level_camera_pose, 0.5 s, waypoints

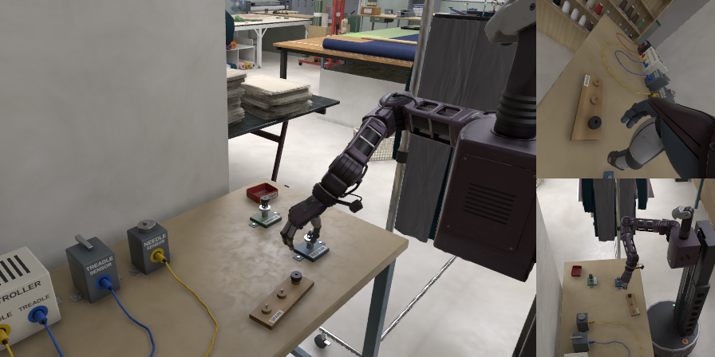R 93 565 823, -2 100 9, -95 1 -33, 45, tips 12 10 104, 20 68 105, 6 68 105, -8 33 55, -18 33 50. Base. Camera 667, 1 44 90, 100 -2 0
R523641456498600509405501467045t500500500i500500500m500500500r500500500l500500500 B500500500

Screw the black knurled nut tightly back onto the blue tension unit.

R520651446500600500409500458045t500499500i500501500
